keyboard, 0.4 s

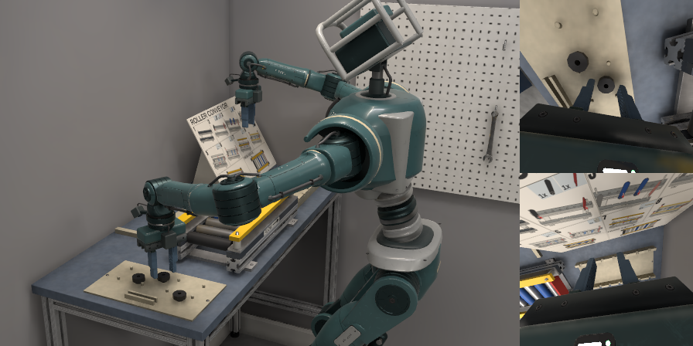R -33 566 2065, 0 100 1, 42 -1 91, 38. L -229 750 1358, 0 100 0, 79 0 61, 42. Base. Camera 1586, 0 34 94, 100 -1 0

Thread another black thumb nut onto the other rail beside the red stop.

L> a1 f12
